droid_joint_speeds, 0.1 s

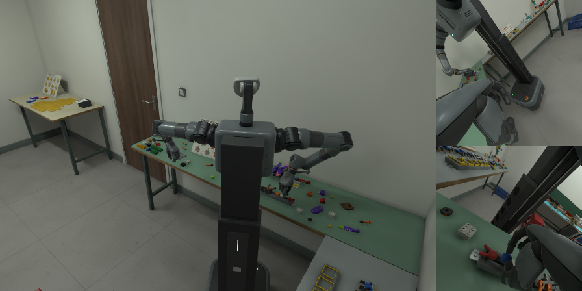R joints 39 81 -89 105 -69 59 52, 255 -258 839, -1 -1 -100, -80 61 1, 6, tips 17 30 108, 25 58 109, 6 45 64, -13 42 57. L joints 34 81 -54 72 121 -94 -135, 397 521 923, -2 -2 -100, 59 81 -2, 13, tips 17 -26 108, 26 -67 109, 6 -44 74, -13 -40 67. Torso joints 758. Base. Camera -1152 -69 1889, 87 15 -46, 17 -99 0

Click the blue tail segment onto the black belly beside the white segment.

[0.00, -0.04, 0.00, -0.04, 0.00, 0.00, 0.00, 1.00, 0.000, 0.000, 0.000, 0.000, 0.000, 0.000, 0.000, 0.000, 0.000, 0.000, 0.000, 0.000, 0.01, -0.01, 0.00, -0.02, -0.01, -0.01, 0.00, 0.86, 0.000, 0.000, 0.000, 0.000, 0.000, 0.000, 0.000, 0.000, 0.000, 0.000, 0.000, 0.000, 0.000, 0.000, 0.000, 0.00]
